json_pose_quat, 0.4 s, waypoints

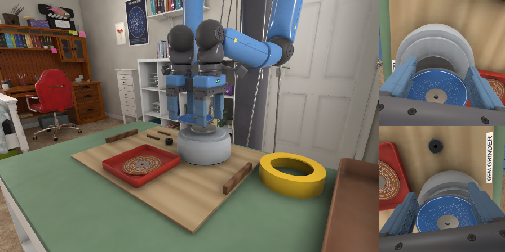R 442 27 135, 0 -3 -100, -100 -3 0, 77. L 438 134 135, 0 1 -100, 100 3 0, 77. Base. Camera 905 463 295, -71 -63 -31, -65 76 -2
{"right": {"position": [0.442, 0.027, 0.135], "rotation": [0.011, 0.718, -0.696, 0.008], "gripper": 0.077}, "left": {"position": [0.438, 0.134, 0.135], "rotation": [0.006, -0.695, -0.719, -0.003], "gripper": 0.077}, "base": [0.000, 0.000, 0.000]}

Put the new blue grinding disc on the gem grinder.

{"right": {"position": [0.431, 0.055, 0.134], "rotation": [0.003, 0.722, -0.692, 0.001], "gripper": 0.076}, "left": {"position": [0.429, 0.153, 0.134], "rotation": [0.001, -0.695, -0.719, 0.001], "gripper": 0.076}}
